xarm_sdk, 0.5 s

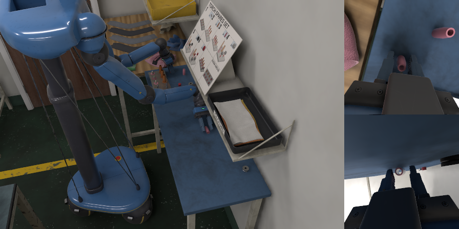R 556 -327 18, -8 -83 -55, 99 -10 0, 34. L 571 268 18, 27 1 -96, 5 -100 0, 32. Base. Camera 18 -1366 1196, 23 70 -68, 94 -35 -4
right.set_servo_cartesian([556.0, -326.6, 18.3, 179.9, 56.9, 84.1])
right.set_gripper_position(306)
left.set_servo_cartesian([570.6, 268.0, 17.6, 179.9, -15.9, 2.8])
left.set_gripper_position(293)
base.move(0.0, 0.0, 0.0)

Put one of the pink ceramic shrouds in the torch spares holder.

right.set_servo_cartesian([555.8, -327.5, 18.0, 179.9, 56.9, 84.0])
right.set_gripper_position(279)
left.set_servo_cartesian([570.9, 268.1, 18.0, 179.9, -16.0, 2.8])
left.set_gripper_position(221)
base.move(0.0, 0.1, 0.0)
